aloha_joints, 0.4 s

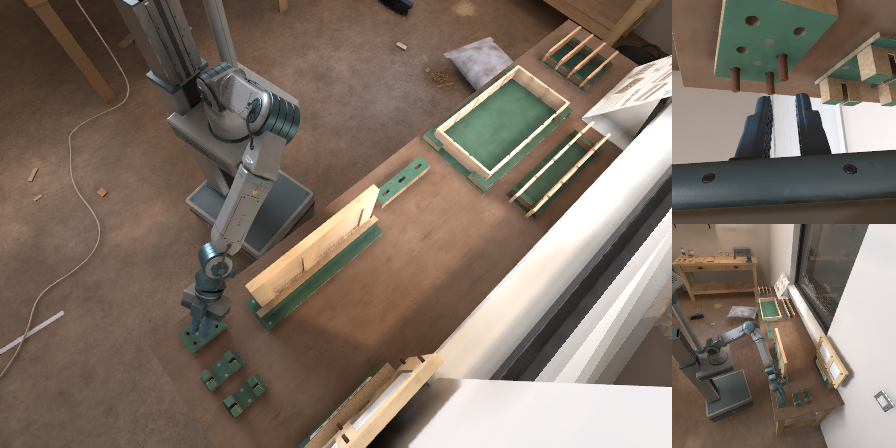R joints 13 56 -52 98 -89 -12 -44, 453 -552 69, 16 -69 -71, 97 23 0, 19. Torso joints 471. Base. Camera 755 -457 1041, -19 34 -92, 81 59 5
[0.232, 0.976, -0.905, 1.715, -1.554, -0.213, -0.775, 0.17, 0.471, 0.000, 0.000, 0.000]

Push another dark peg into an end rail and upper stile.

[0.246, 0.990, -0.880, 1.713, -1.412, -0.199, -0.919, 0.17, 0.471, 0.000, 0.000, 0.000]
